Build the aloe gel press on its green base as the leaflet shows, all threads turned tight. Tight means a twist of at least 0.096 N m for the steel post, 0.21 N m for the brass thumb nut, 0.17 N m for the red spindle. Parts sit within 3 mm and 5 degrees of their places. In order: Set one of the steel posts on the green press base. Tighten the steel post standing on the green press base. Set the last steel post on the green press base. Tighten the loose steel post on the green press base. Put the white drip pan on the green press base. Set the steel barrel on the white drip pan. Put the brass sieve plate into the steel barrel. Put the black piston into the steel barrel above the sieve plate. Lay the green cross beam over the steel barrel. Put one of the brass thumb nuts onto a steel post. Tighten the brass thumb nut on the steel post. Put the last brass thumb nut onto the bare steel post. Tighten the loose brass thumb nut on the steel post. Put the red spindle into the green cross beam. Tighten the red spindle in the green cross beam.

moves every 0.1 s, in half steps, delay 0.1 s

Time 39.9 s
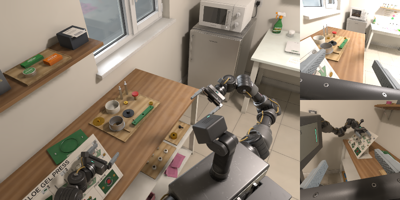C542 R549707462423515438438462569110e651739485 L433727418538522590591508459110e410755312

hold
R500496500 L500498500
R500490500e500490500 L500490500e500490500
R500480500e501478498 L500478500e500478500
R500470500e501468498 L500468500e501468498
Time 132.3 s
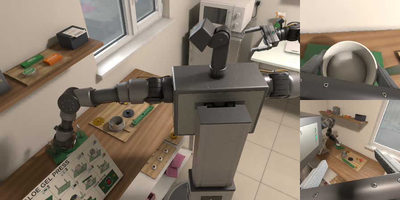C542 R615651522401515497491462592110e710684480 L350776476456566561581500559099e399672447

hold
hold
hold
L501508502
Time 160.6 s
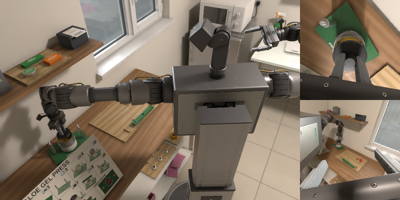C542 R615651522401515497491462592110e710684480 L353757472500600500510500599023e399660439

hold
hold
hold
L501498502502484499500
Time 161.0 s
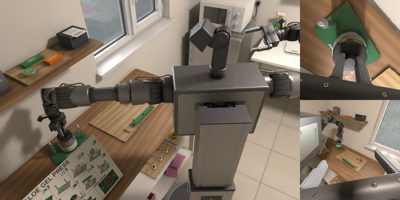C542 R615651522401515497491462592110e710684480 L353759472499600500510500599023e399661440

L500498500502466499500
L502498499504444499500
L502496499504426499500
L502496499503414497500
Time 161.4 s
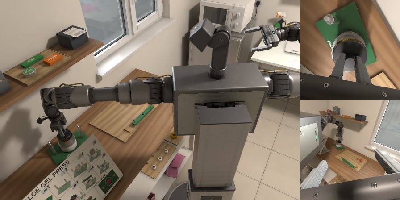C542 R615651522401515497491462592110e710684480 L353758472499600501486499599023e399661439

L502496499505406496500
L502498499505404496500e503510484
L502496499505404496500
L502496499504410494500
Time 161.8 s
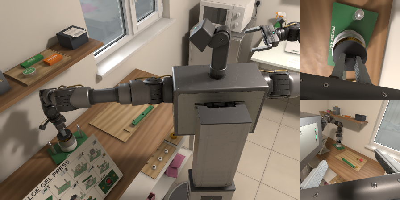C542 R615651522401515497491462592110e710684480 L354758472500600504428497569023e400662436

L501498497502422495500
L500502500501446496500
L500506500501468497500
L501506502502486499500
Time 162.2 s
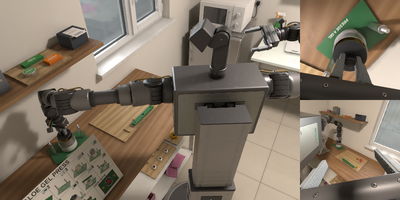C542 R615651522401515497491462592110e710684480 L354758471500600507402499517023e400663434

hold
hold
L502498499500500500500
hold
L500500500
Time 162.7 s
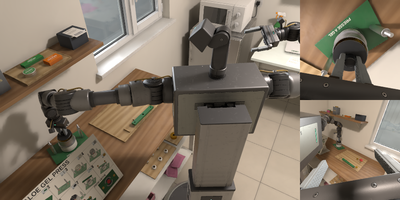C542 R615651522401515497491462592110e710684480 L354758472500600507401499514023e400663434

L499510498
L499522498
L497534499
L498542501
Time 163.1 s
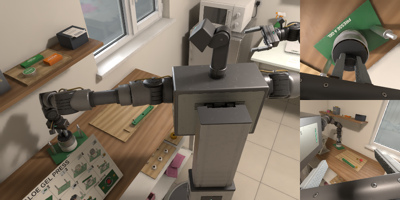C542 R615651522401515497491462592110e710684480 L354762471500600507401499514023e400664435

L500538500
L502528499
L502514499
hold
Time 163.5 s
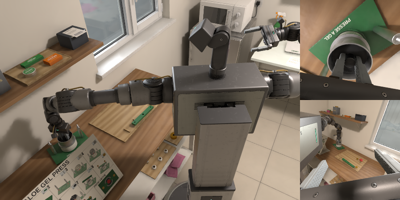C542 R615651522401515497491462592110e710684480 L354769471500600507401499514023e399666438

hold
hold
L500502500500500500515
hold
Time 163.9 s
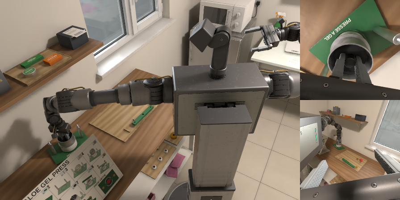C542 R615651522401515497491462592110e710684480 L354769471500600507401499514023e399666438

hold
hold
L500496500
L499478498500504500500
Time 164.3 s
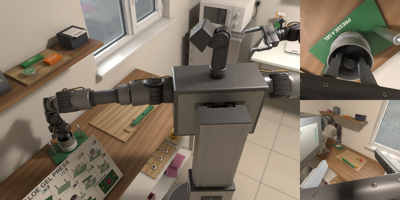C542 R615651522401515497491462592110e710684480 L354769471500600507401499514038e399666438

L500456500500510500500e504496480
L506432504501516502500
L515418514503520503503
L534428533504520507500
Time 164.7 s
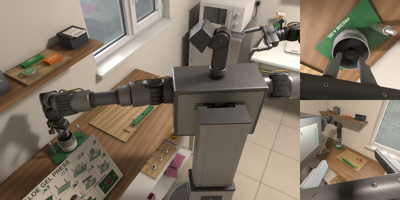C542 R615651522401515497491462592110e710685480 L355759472499600508403498522038e400664434

L555450555508518510505
L574474574512514511500
L582494586515508512503
L586502591515508512500e499516498
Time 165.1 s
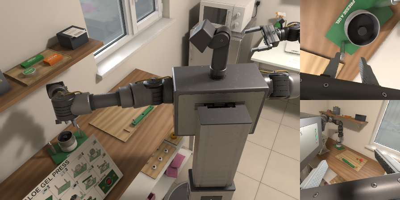C542 R615651522401515497491462592110e710684480 L370750487492598516407487533046e402661425

L588504591515508512500
L591504587512508511500
L595506582510508509504
L602508577507508508500
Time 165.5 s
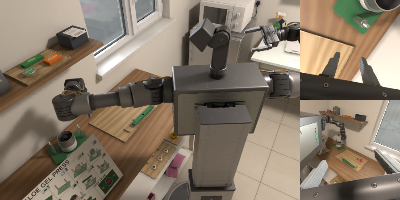C542 R615651522401515497491462592110e710684480 L387750503485596525410477536050e401663428

L605514568502506506500
L609518558495508504500
L612520549492508501500
L615522541487508498500
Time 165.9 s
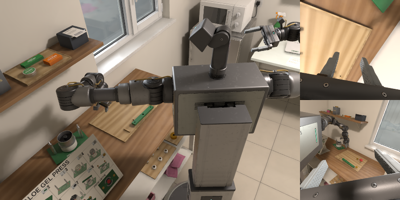C542 R615651522401515497491462592110e710684480 L413754518483595525413473542050e399665450

L619524533484508495503
L622528524478506493500e526518639
L622530518476506491500e536516638
L622528516475506489500e547512632
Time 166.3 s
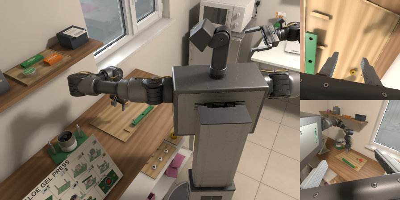C542 R615651522401515497491462592110e710684480 L435759523487598514415482549053e402669472

L623530513475506488500e560498632
L612532513478506491500e564496620
L593534513483506493500e562510595
L566534509489504493500e546518560
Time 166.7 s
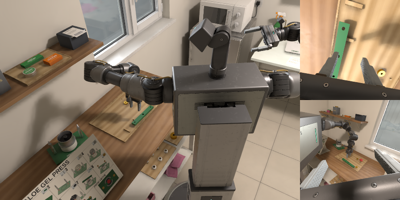C542 R615651522401515497491462592110e710684480 L460766526494600498416496554053e415670500

L534530507
L514518504499500498500
hold
hold
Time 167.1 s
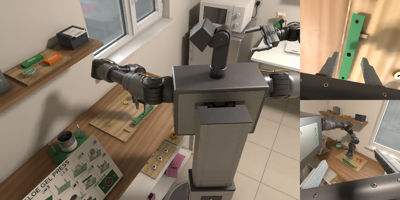C542 R615651522401515497491462592110e710684480 L467771527496600494417500555053e422673509

hold
hold
hold
L497516499
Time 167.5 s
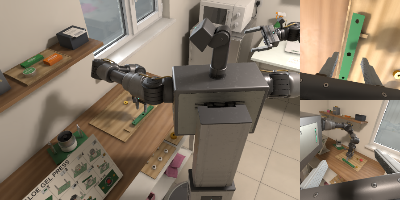C542 R615651522401515497491462592110e710684480 L467771527496600494417500555053e422673508

L497534497
L497550497
L499554496
L499546496
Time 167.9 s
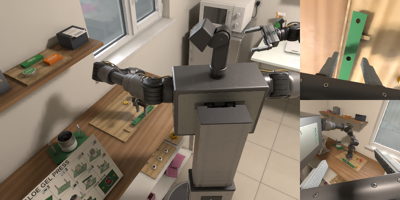C542 R615651522401515497491462592110e710684480 L467779527496600494417500555053e423677509

L497534497
L497516499
L500504500
hold
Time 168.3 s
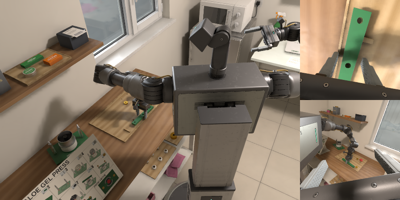C542 R615651522401515497491462592110e710684480 L466785527496600494417500555053e424682509

L502500499500500500460
L500500500500500500460
L499500498500500500460
L499500498500500500460
L500500500500500500464
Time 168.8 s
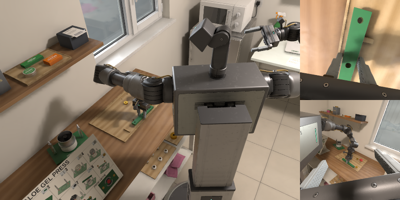C542 R615651522401515497491462592110e710684480 L466785526496600494417500555030e424682509

hold
hold
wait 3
L500480500
L500458500
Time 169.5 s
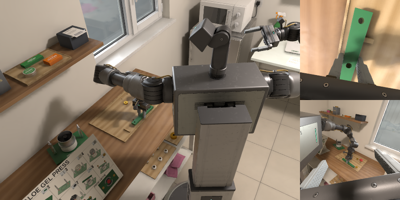C542 R615651522401515497491462592110e710684480 L466785526496600494417500555030e424682509

L500432500
L497418499e485450493
L485428493502502499500e478454480
L468446486504502499500e465462459
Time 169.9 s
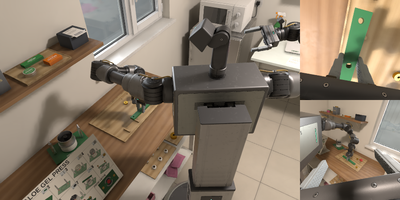C542 R615651522401515497491462592110e710684480 L466770527496600495417500556030e421674507

L438460474508504499500
L414470466510506499500
L402472460512506498500
L397472457513506500500
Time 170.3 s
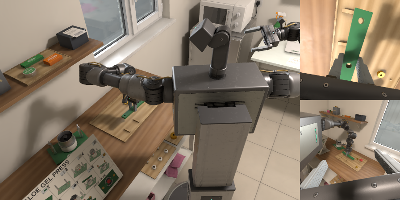C542 R615651522401515497491462592110e710684480 L451762521497600500419497559030e410668492

L396472455511506501500
L398474454508506499500
L397478453506506500500
L394480449504506501500
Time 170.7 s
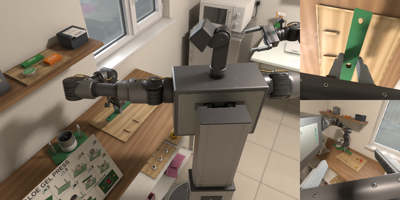C542 R615651522401515497491462592110e710684480 L429757511498600508422494562030e400666462

L395482447503506501500
L397486446500506500500e507508409
L398490444498508501500e506504430
L398492444496508501500e507490445
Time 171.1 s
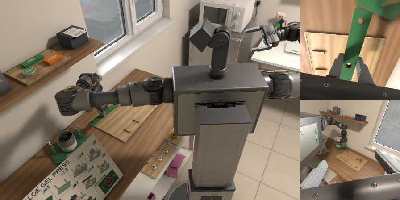C542 R615651522401515497491462592110e710684480 L404753499499600509425494566030e400667435

Re500500500 L397492440494506502500e507476464
L400492441494506500500e504478475
L398492442494506500500e502474487
L398492442494506502500
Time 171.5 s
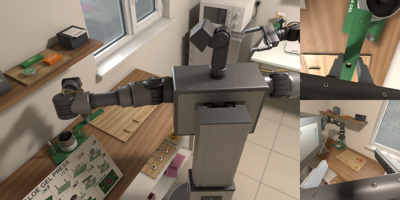C542 R615651522401515497491462592110e710684480 L381752486500600505429497570030e401662429

L398492442494508502500
L400494443494508500500
L411500450e496490533
L423506459496502501500
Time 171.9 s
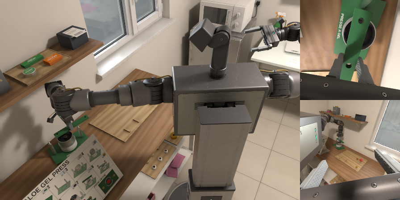C542 R615651522401515497491462592110e710684480 L363751475501600502432499573030e400660431

L444510471
L464510483498502501500
L482506491
hold
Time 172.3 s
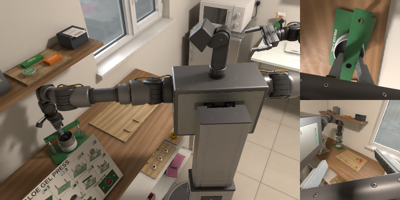C542 R615651522401515497491462592110e710684480 L351753470500600500433500574030e399661439

hold
hold
hold
hold
L503508501
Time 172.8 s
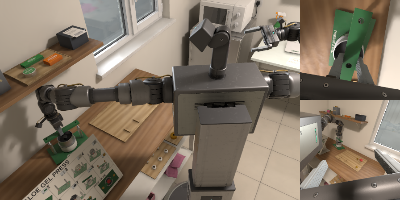C542 R615651522401515497491462592110e710684480 L351753469500600500433500574030e399661439

L504516501500498500500
L504524501
L502526499
L500524500
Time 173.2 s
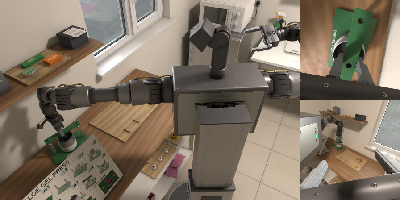C542 R615651522401515497491462592110e710684480 L352757470500600500432500573030e399662440

L500518500
L503510501
L502502499
hold
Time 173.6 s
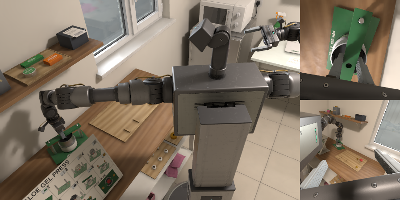C542 R615651522401515497491462592110e710684480 L352761470500600500432500573030e399663441

hold
L500502500500500500516
hold
hold
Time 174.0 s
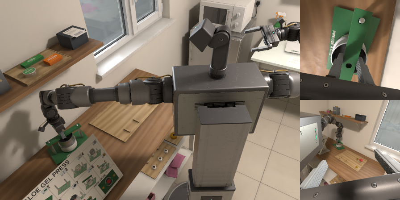C542 R615651522401515497491462592110e710684480 L352761470500600500432500573038e399663441

hold
L500496500
L500480500500494500500
L501462502501486502500
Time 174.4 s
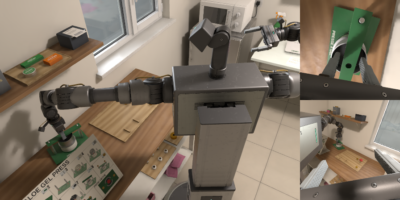C542 R615651522401515497491462592110e710684480 L352761470500600500432500573046e399663441

L506458517504484505500
L513464538508484510500
L523474568515486518500
L532480593519488525500e505502460
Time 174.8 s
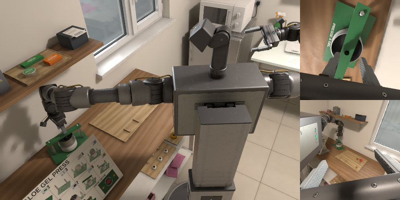C542 R615651522401515497491462592110e710684480 L354753475494600504424493565046e400660436

L540482611523488530500
L542482617525488531500
L544482616527488529500
L547486613525488525500
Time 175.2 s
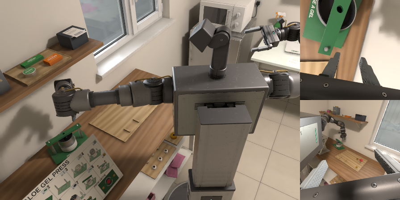C542 R615651522401515497491462592110e710684480 L362749499472594519423466554046e400661431

L554492608522488520500
L561498604517490513500
L570504599512490504500
L578512594506488498500
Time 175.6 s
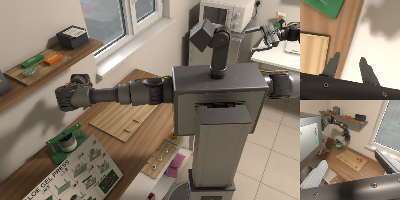C542 R615651522401515497491462592110e710684480 L374747521458586530425449541046e399663441

L585522583501488489500
L591528575496490482500
L597534566490490476500e518516610
L603538560483488470500e529514617
